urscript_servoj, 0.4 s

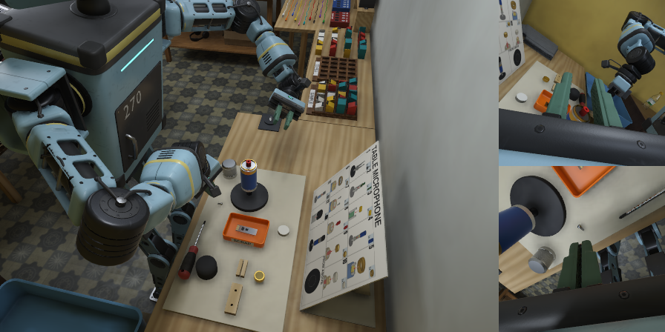R joints 97 40 -116 131 -121 55 -53, 305 -96 139, 9 30 -95, -44 -85 -31, 3. L joints 94 46 -117 87 23 54 -107, 473 109 269, 1 -100 0, -91 -1 41, 26. Torso joints 501. Base. Camera 582 -687 889, -18 68 -71, 97 24 -2
servoj([1.6915, 0.7001, -2.0286, 2.2916, -2.1192, 0.9532, -0.9323]) # right
rq_move(248) # right
servoj([1.6343, 0.8061, -2.0370, 1.5211, 0.4019, 0.9459, -1.8758]) # left
rq_move(195) # left
set_torso([0.501])
set_base([0.000, 0.000, 0.0000])

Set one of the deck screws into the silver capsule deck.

servoj([1.6082, 0.8649, -1.9196, 2.2801, -2.0266, 0.8155, -0.5739]) # right
rq_move(247) # right
servoj([1.6363, 0.8070, -2.0368, 1.5232, 0.4015, 0.9449, -1.8755]) # left
set_base([0.000, 0.000, -0.0002])
